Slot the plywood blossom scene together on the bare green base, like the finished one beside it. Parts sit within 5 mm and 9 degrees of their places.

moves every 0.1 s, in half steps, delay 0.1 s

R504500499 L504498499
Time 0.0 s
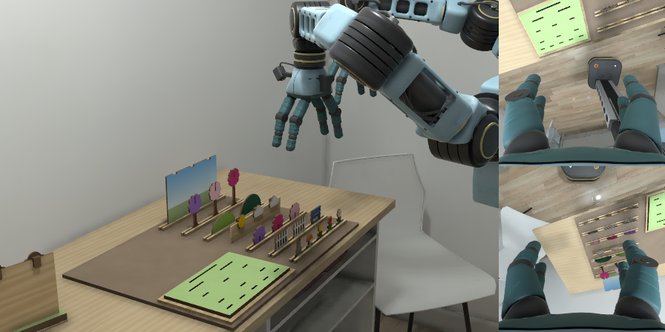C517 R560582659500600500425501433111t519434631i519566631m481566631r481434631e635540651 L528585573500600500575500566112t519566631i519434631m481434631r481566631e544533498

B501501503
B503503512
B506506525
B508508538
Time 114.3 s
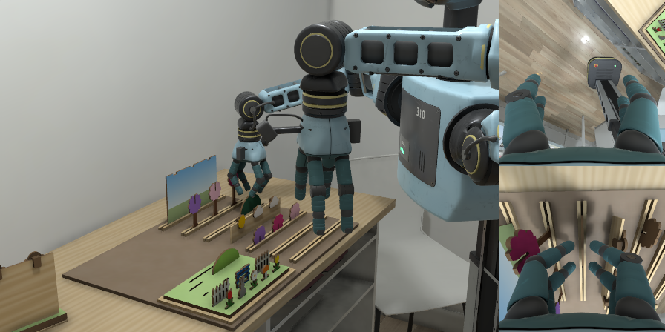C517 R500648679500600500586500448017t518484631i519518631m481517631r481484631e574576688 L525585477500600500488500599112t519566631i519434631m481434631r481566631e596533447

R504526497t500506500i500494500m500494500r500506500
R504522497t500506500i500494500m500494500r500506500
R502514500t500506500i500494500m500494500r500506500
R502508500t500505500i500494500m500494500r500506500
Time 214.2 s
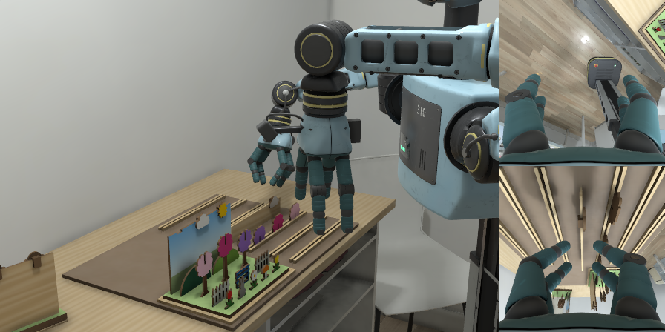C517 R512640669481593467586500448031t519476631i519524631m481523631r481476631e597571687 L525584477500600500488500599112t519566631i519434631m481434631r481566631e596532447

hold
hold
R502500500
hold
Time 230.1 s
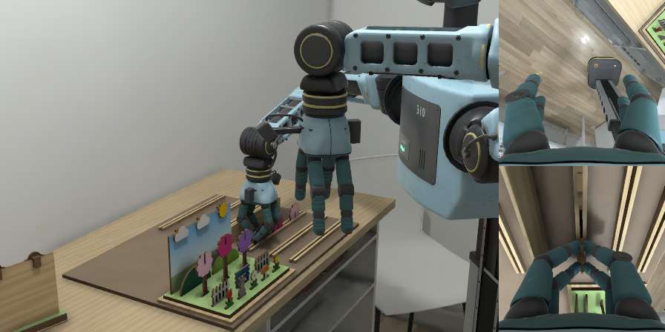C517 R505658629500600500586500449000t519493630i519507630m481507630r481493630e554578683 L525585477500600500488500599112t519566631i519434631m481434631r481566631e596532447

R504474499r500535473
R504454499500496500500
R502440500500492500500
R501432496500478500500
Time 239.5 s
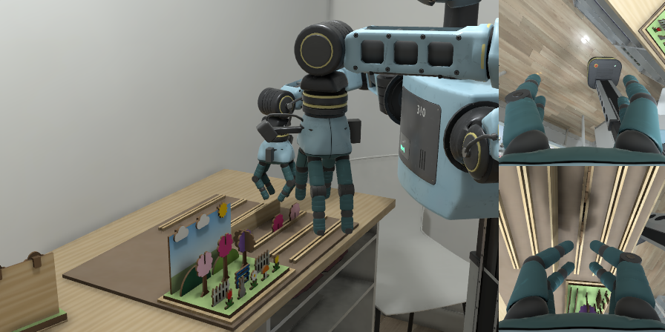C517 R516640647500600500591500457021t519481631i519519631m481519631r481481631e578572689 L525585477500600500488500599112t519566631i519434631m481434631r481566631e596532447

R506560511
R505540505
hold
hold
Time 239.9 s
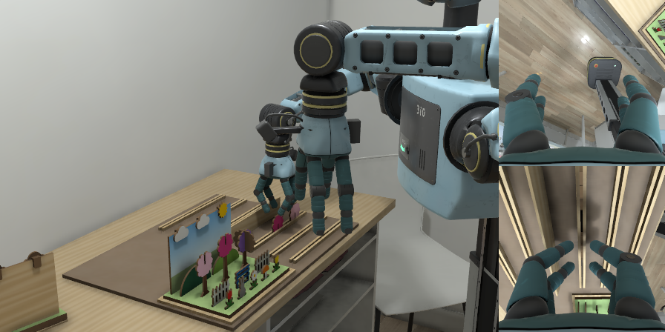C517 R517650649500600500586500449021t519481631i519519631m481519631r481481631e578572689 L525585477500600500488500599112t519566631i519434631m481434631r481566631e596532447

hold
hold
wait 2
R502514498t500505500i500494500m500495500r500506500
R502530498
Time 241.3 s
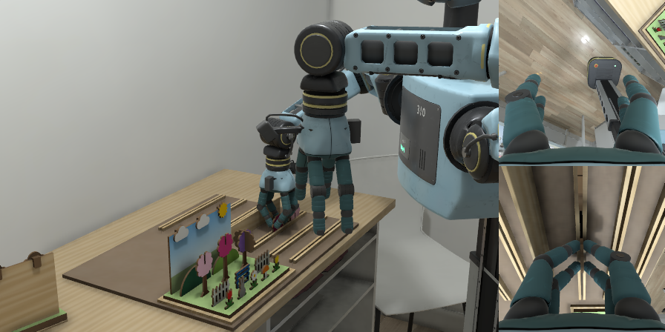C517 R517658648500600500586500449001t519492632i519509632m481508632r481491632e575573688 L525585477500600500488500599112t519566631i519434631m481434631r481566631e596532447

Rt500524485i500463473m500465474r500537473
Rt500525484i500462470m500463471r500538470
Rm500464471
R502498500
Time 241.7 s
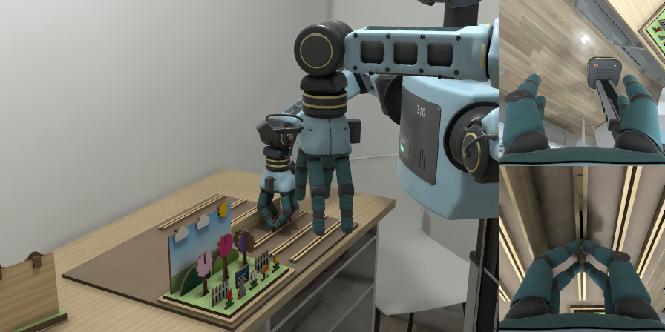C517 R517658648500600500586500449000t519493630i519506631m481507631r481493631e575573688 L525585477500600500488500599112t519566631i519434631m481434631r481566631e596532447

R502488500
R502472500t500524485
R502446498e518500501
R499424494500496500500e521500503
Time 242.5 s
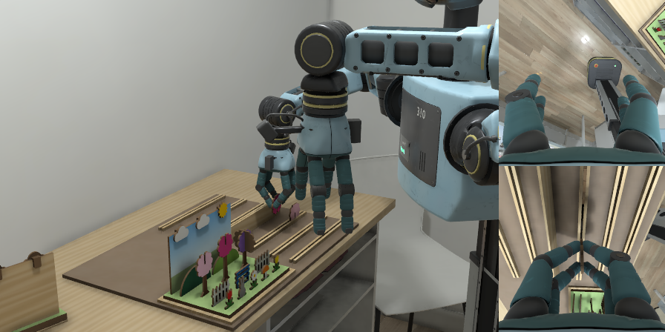C517 R516642646500600500590500457000t519493630i519506631m481507631r481493631e578573689 L525585477500600500488500599112t519566631i519434631m481434631r481566631e596533447

R475436435500448500500
R474450429500448500500
R474460425500448500500e420498482
R474468425500448500500e415496477
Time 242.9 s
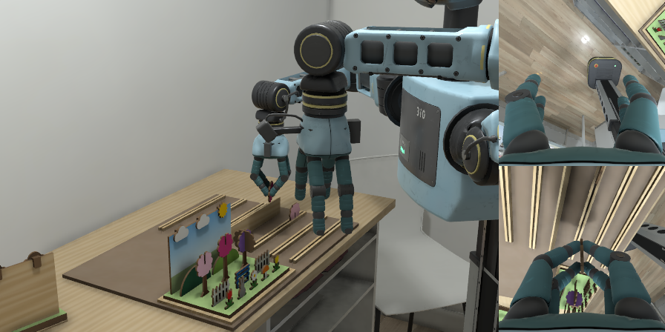C517 R512632636500600500599500484000t519493630i519506631m481507631r481493631e570573688 L525585477500600500488500599112t519566631i519434631m481434631r481566631e596533447

R472472424500448500500e417492473 Le500496498
R474478423500448500500
R472480426498450500500
R474482425498450500500
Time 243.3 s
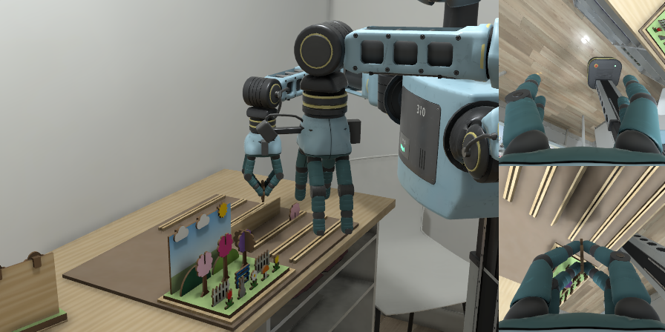C517 R507628624500600500599500512000t519493630i519506631m481507631r481493631e556572684 L525585477500600500488500599112t519566631i519434631m481434631r481566631e596532447

R474484425498450502500
R474486423498448502500
R472488424498448502500
R471490422500448500500
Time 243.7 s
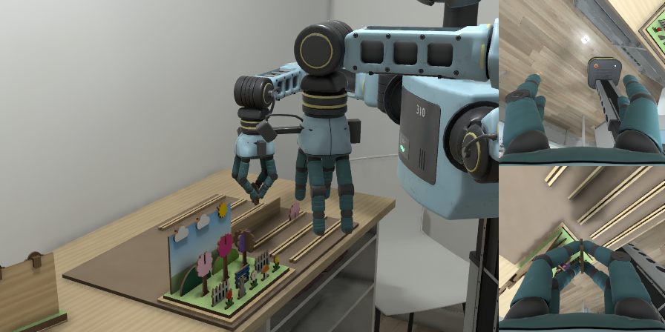C517 R501626611500600500591500542000t519493630i519506631m481507631r481493631e542572676 L525585477500600500488500599112t519566631i519434631m481434631r481566631e596532447

R471490422500450500500
R471490420500450502500e435490433
R470492416498450502500
R470494414498448502500
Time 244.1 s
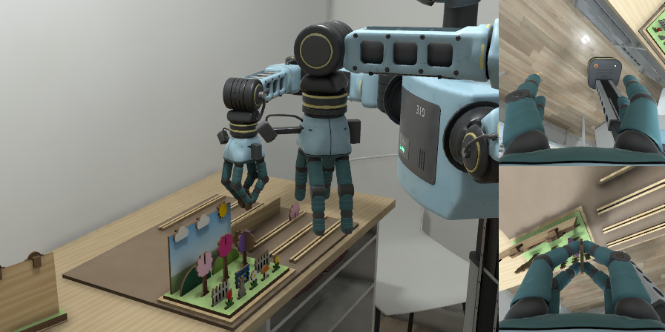C517 R496625600500600500578500563000t519493630i519506631m481507631r481493631e533572669 L525585477500600500488500599112t519566631i519434631m481434631r481566631e596532447

R467494408498448500500
R465498406498452500500
R467506410498462500500
R473516421498476502500
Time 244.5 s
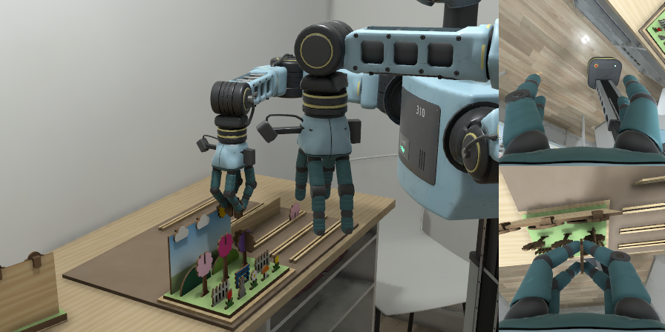C517 R491624586501600500558500582000t519493630i519506631m481507631r481493631e524571657 L525585477500600500488500599112t519566631i519434631m481434631r481566631e596532447

R484532448
R492546473
R497550492
R500544500
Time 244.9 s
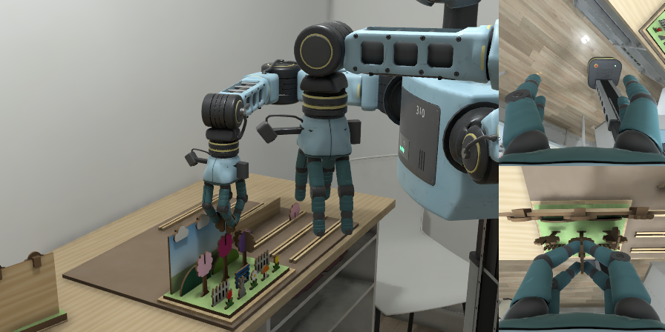C517 R487629577500600500552500586000t519493630i519506631m481507631r481493631e519572648 L525585477500600500488500599112t519566631i519434631m481434631r481566631e596532447

R500528502
hold
hold
hold
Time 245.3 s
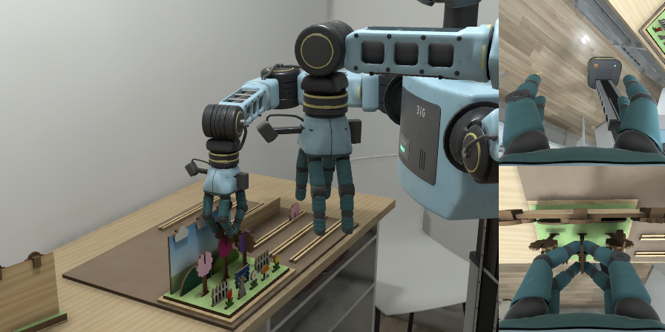C517 R487633577500600500552500586000t519493630i519506631m481507631r481493631e519575647 L525585477500600500488500599112t519566631i519434631m481434631r481566631e596532447

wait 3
Rt500523486i500463470m500464470
hold
hold
R502502502502500498500
R501506504503502495500
R501508504505502493500
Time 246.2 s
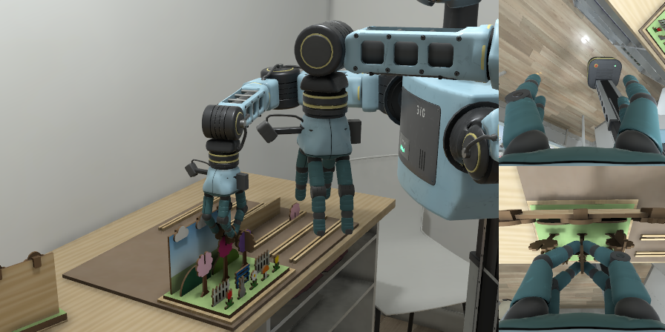C517 R487634577500600500551500586000t519493630i519506631m481506631r481493631e519575647 L525585477500600500488500599112t519566631i519434631m481434631r481566631e596532447

R501510504
R503512504
R503512504
R503512504
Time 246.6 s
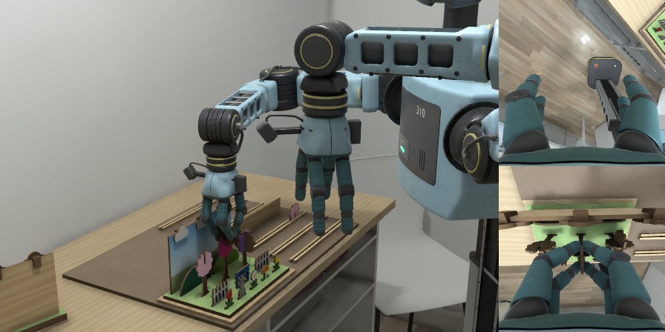C517 R487635577503600502552497585000t519493630i519506631m481506631r481493631e518575646 L525585477500600500488500599112t519566631i519434631m481434631r481566631e596532447

R503512504
R503514504
R502516502
R502518502
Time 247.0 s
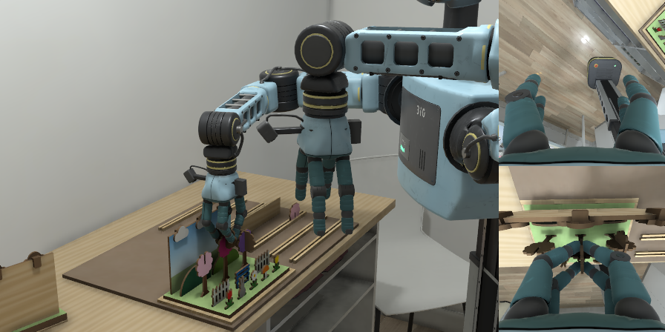C517 R487637577503600502552497585000t519493630i519506631m481506631r481493631e518576646 L525585477500600500488500599112t519566631i519434631m481434631r481566631e596532447

R502518502500500502500
R502518502
R504516501
R504516501
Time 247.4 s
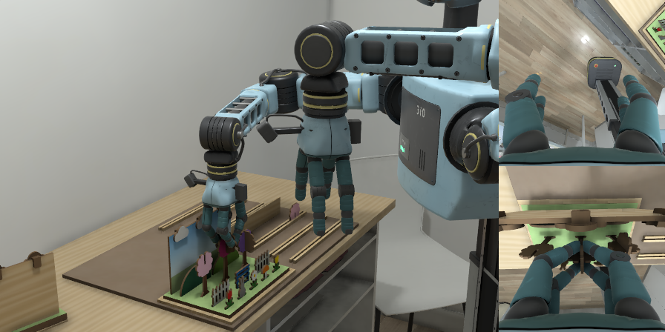C517 R487639577502600502552497585000t519493630i519506631m481506631r481493631e518577645 L525585477500600500488500599112t519566631i519434631m481434631r481566631e596532447

R504514501
hold
R503508504
hold
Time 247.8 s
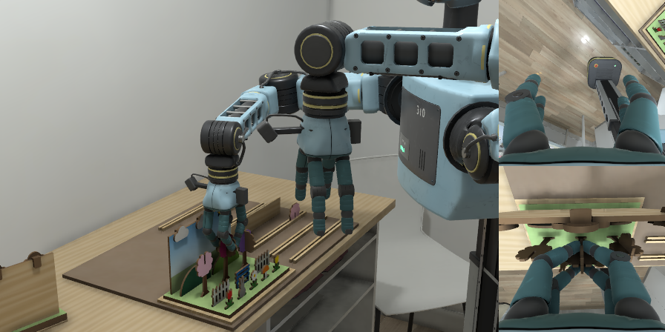C517 R487641577502600502552498585000t519493630i519506631m481506631r481493631e518578645 L525585477500600500488500599112t519566631i519434631m481434631r481566631e596532447

hold
R502502502t500512494i500479488m500479488r500521488
Rt500501500i500501500m500501500r500501500
R502500502t500498500i500502500m500502500r500498500
Rt500496500i500504500m500503500r500496500
R503500504t500489500i500511499m500510499r500489499
R503496504t500489500i500511499m500512499r500488499
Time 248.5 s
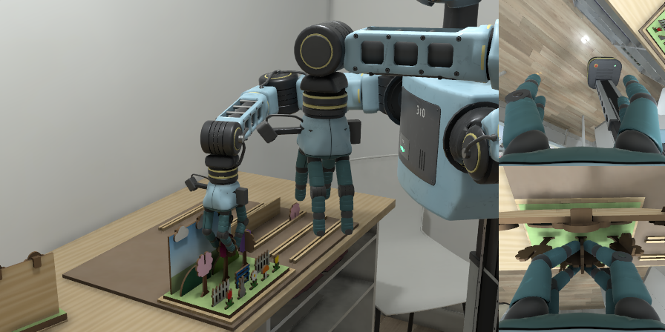C517 R487641577502600502552497585003t519490630i519510631m481510631r481491631e518578645 L525585477500600500488500599112t519566631i519434631m481434631r481566631e596532447

R503486504t500494501i500507500m500508500r500492500
R502474502m500503500r500497500
R500456502
R503440504
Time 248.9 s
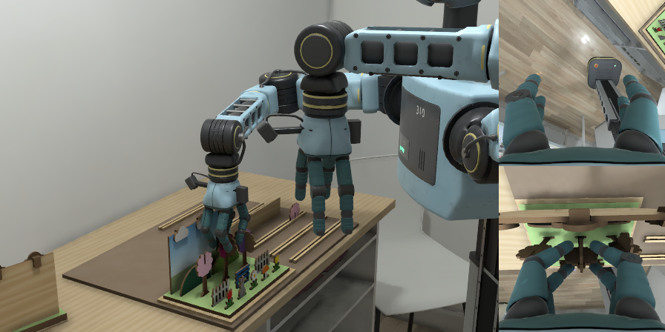C517 R488640577502600502552497585021t519481631i519519631m481519631r481481631e518577646 L525585477500600500488500599112t519566631i519434631m481434631r481566631e596532447

R509436519
R518440540502504500500
R531454570500516500500
R541468595500530500500
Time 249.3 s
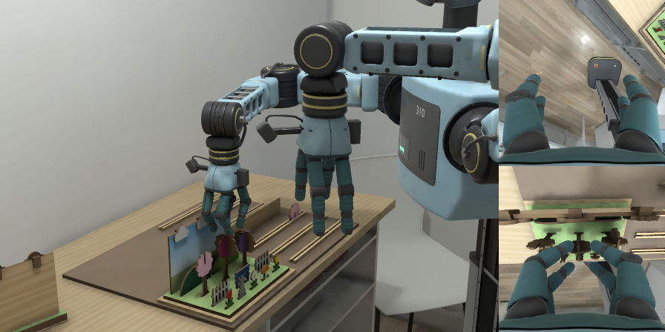C517 R488631579502600502552498585021t519481631i519519631m481519631r481481631e519574648 L525585477500600500488500599112t519566631i519434631m481434631r481566631e596532447

R546480608500542500500e560486594
R548488610500546500500
R547494606502548500500
R547500602502550500500
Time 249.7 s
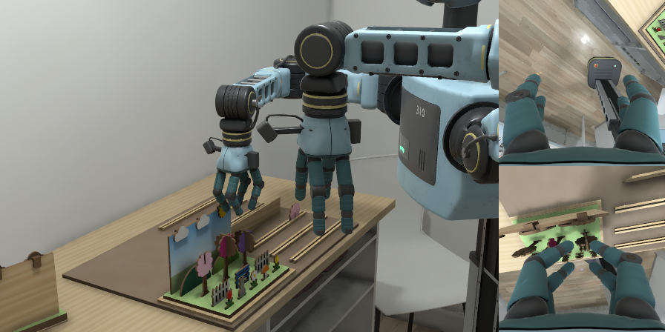C517 R495626594501600501567498574021t519481631i519519631m481519631r481481631e527571662 L525585477500600500488500599112t519566631i519434631m481434631r481566631e596532447

R544502598502550500500
R541504595500550500500
R541504593500550500500
R541504593500550500500
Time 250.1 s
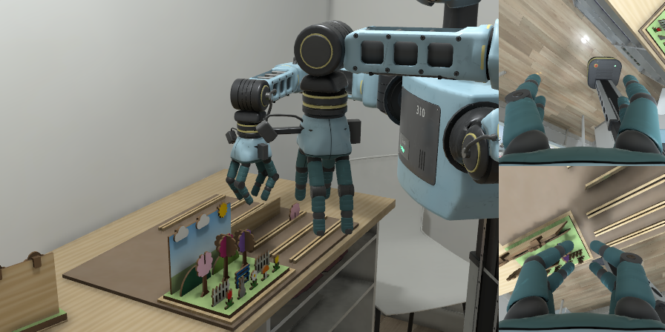C517 R502626609501600501584499554021t519481631i519519631m481519631r481481631e540572675 L525585477500600500488500599112t519566631i519434631m481434631r481566631e596532447

R541504591502550500500
R541506591502550500500
R541508589502550500500
R541508589500550500500
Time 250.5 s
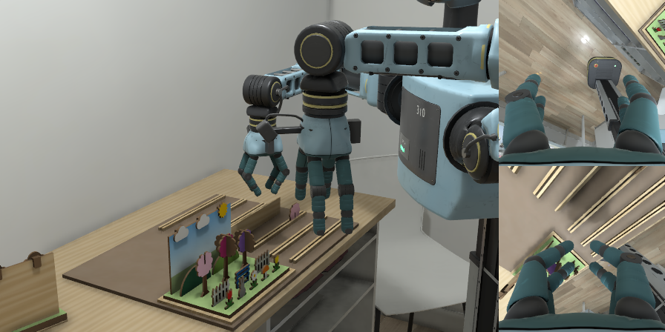C517 R508627623501600501596499529021t519481631i519519631m481519631r481481631e555572683 L525585477500600500488500599112t519566631i519434631m481434631r481566631e596532447

R540510587500550500500
R541510589500550500500
R541514589500550500500
R541516591500548500500
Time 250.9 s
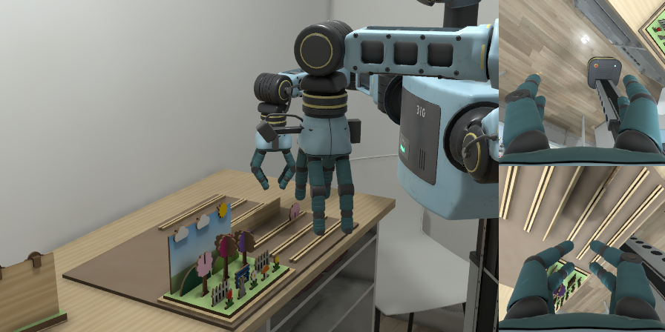C517 R514629637500600500600500502021t519481631i519519631m481519631r481481631e571572688 L525585477500600500488500599112t519566631i519434631m481434631r481566631e596532447

R541520593502548500500e600502502 Le498498500
R541524595502548500500
R543536594502550500500
R543548592500548500500
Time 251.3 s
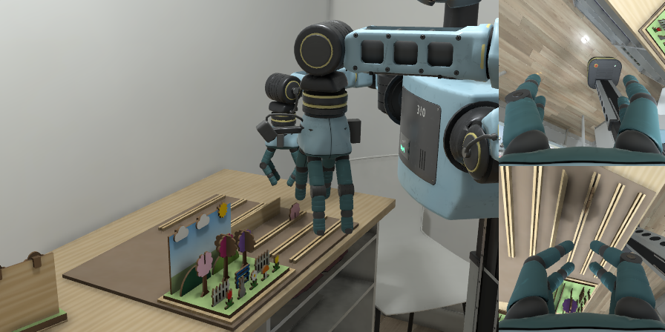C517 R521632652500600500597500476021t519481631i519519631m481519631r481481631e588572689 L525585477500600500488500599112t519566631i519434631m481434631r481566631e596532447

R538568583500544500500
R531582568500536500500
R521580545502524500500e516500497
R514566524
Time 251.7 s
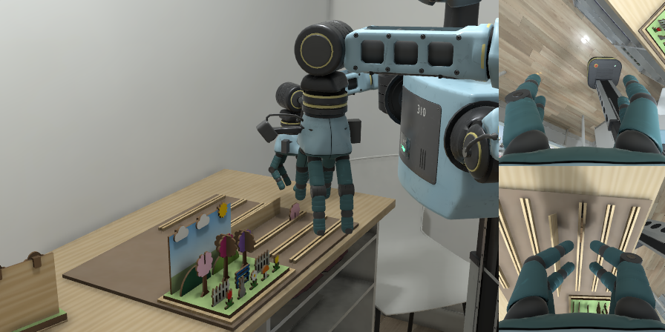C517 R527641665500600499588499453021t519481631i519519631m481519631r481481631e598571687 L525585477500600500488500599112t519566631i519434631m481434631r481566631e595532447

R508542509
hold
hold
hold
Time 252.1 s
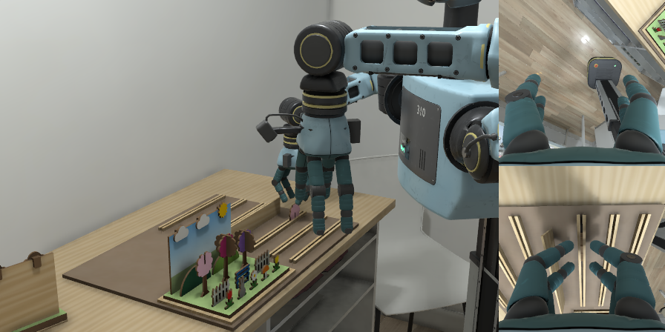C517 R528650668501600500586499448021t519481631i519519631m481519631r481481631e599571687 L525585477500600500488500599112t519566631i519434631m481434631r481566631e595532447

hold
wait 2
R502514498t500505500i500495500m500496500r500504500
R502530498
R502540498t500506500i500495500m500496500r500504500
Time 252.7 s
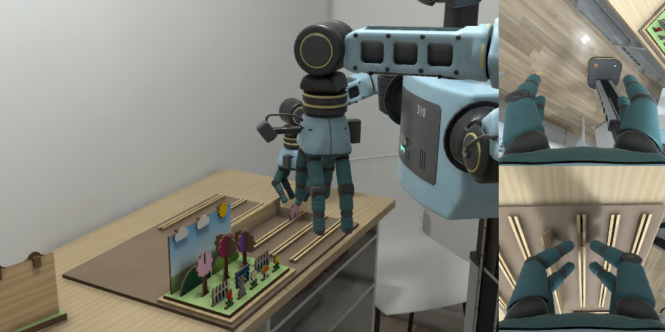C517 R528650668500600500586500448019t519482631i519518631m481519631r481481631e598571687 L525585477500600500488500599112t519566631i519434631m481434631r481566631e595532447

R502538500t500506500i500495500m500496500r500504500
R502530500t500506500i500495500m500496500r500504500
R502522500500500502500t500506500i500495500m500496501r500504501
Rt500506500i500495500m500496501r500504501
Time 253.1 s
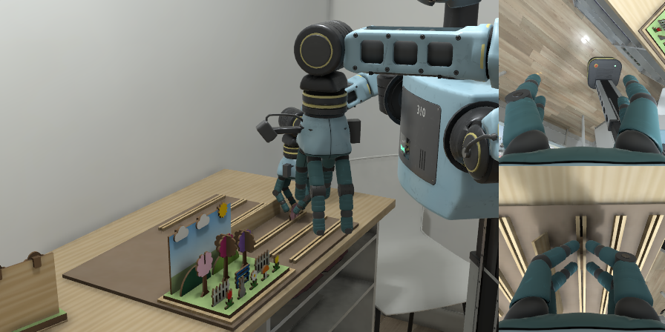C517 R528656668501600500586499448005t519490631i519512631m481514631r481486631e596571687 L525585477500600500488500599112t519566631i519434631m481434631r481566631e595532447

Rt500501500i500495500m500495500r500505500
Ri500500499m500494500r500506500
Ri500500499m500499499r500506499
Rt500513494i500483492m500486493r500514493
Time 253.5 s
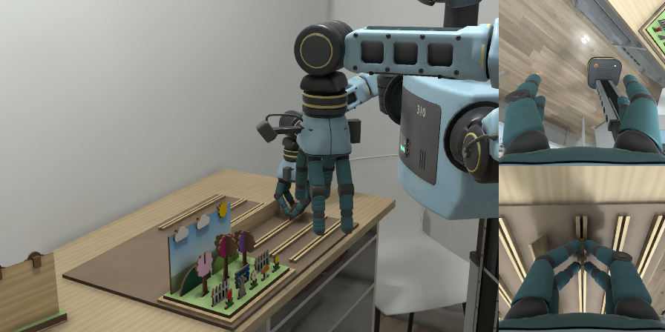C517 R528658668500600500586500448001t519492632i519509632m481509632r481491631e595571687 L525585477500600500488500599112t519566631i519434631m481434631r481566631e595532447

Rt500523488i500469482m500471482r500527482
Rt500528481i500461471m500462471r500536471
Rr500534473
R502488500t500527482
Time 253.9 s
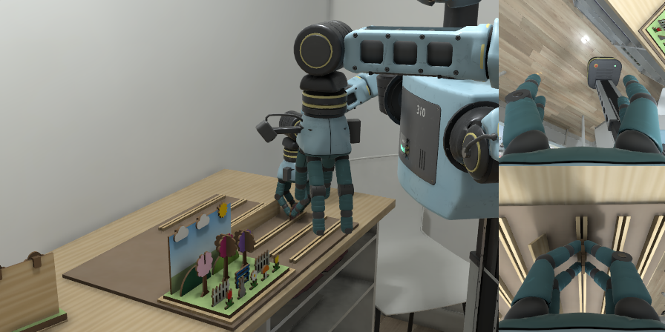C517 R528658668500600500586500448000t519495631i519508631m481508631r481494630e595571687 L525585477500600500488500599112t519566631i519434631m481434631r481566631e595532447

R502474498
R501448496
R499426492500498500500e526502496
R492406475500488500500e516508499
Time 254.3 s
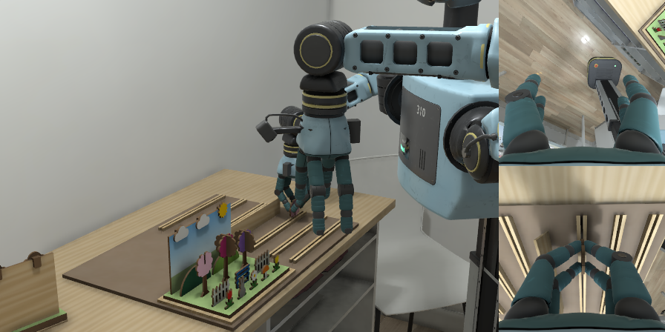C517 R528654668500600500586500448000t519495631i519508631m481508631r481494630e596571687 L525585477500600500488500599112t519566631i519434631m481434631r481566631e595532447

R483394456500478500500
R471398430500466500500
R461412409500458500500
R455432396500452500500
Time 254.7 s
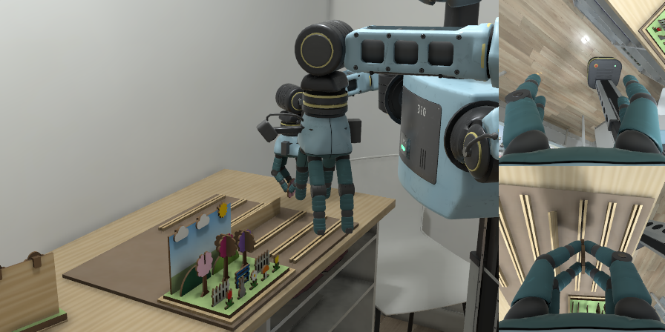C517 R525638661500600500591500458000t519495631i519508631m481508631r481494630e597572687 L525585477500600500488500599112t519566631i519434631m481434631r481566631e595532447

R452446390500450500500
R452460388498450500500
R454468390498450500500
R454476392498450500500
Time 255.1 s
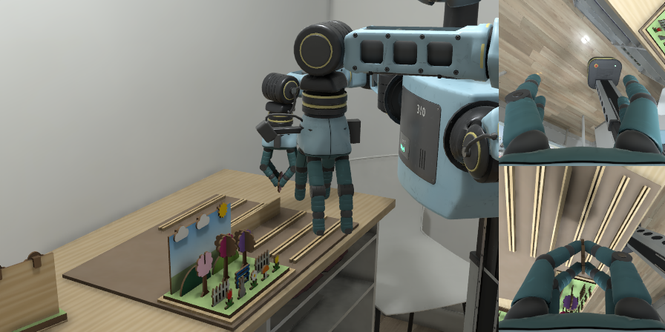C517 R517630644500600501599500484000t519495631i519508631m481508631r481494630e581572689 L525585477500600500488500599112t519566631i519434631m481434631r481566631e595532447

R454478392498450500500
R455482394500450500500
R457484394500450500500
R457486395498450500500
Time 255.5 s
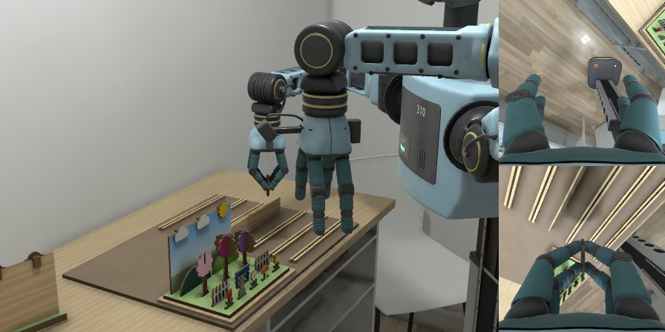C517 R509626627500600501599500511000t519495631i519508631m481508631r481494630e561572686 L525585477500600500488500599112t519566631i519434631m481434631r481566631e596532447

R457488395498452500500e394492442 Le498502500
R455490396498452502500
R455490396498452502500
R455492394498450502500
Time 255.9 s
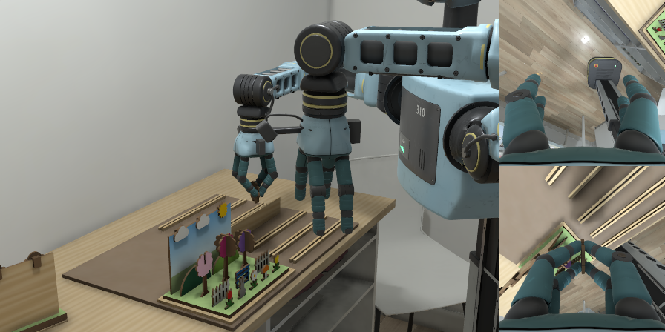C517 R501625611500600500593500537000t519495631i519508631m481508631r481494630e544571677 L525585477500600500488500599112t519566631i519434631m481434631r481566631e596532447

R455494394498450502500
R454494390498450502500
R452496388498452502500
R451498384498452500500
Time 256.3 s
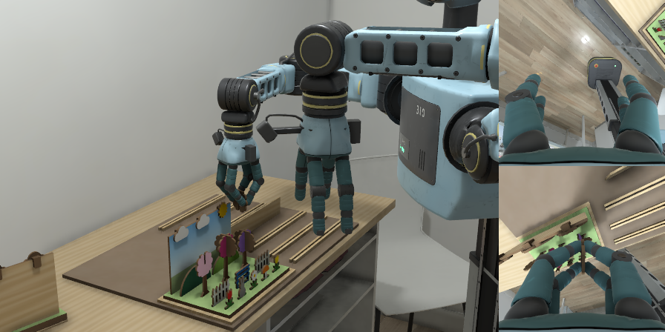C517 R493624594500600500579500561000t519495631i519508631m481508631r481494630e529571664 L525585477500600500488500599112t519566631i519434631m481434631r481566631e596532447

R448500381498452500500
R446504377498452502500t500526483
R446510377498456502500
R452522390498468502500
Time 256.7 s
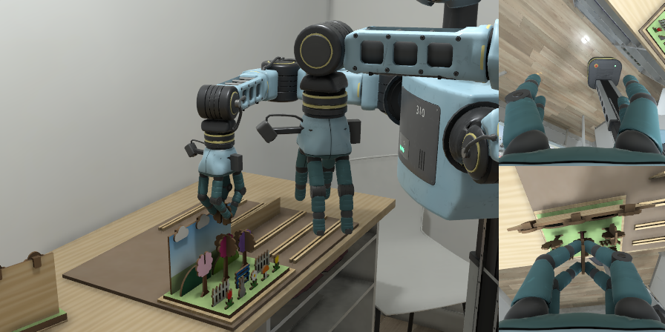C517 R484624575501600500561499579000t519495631i519508631m481508631r481494630e518571647 L525585477500600500488500599112t519566631i519434631m481434631r481566631e596532447

R461534411
R475548445
R488558474
R495556495
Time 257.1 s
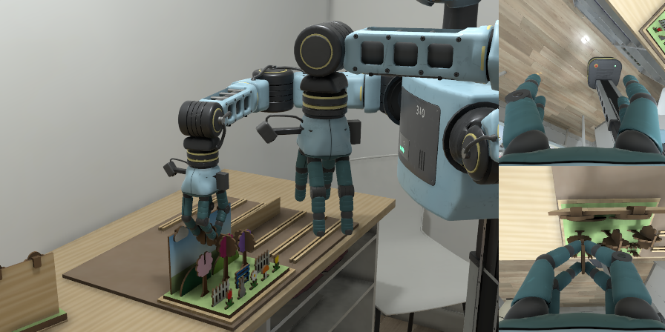C517 R478629561501600500552499586000t519495631i519508631m481508631r481494630e514573630 L525585476500600500488500599112t519566631i519434631m481434631r481566631e596532447

R498546502
R501528504
hold
hold
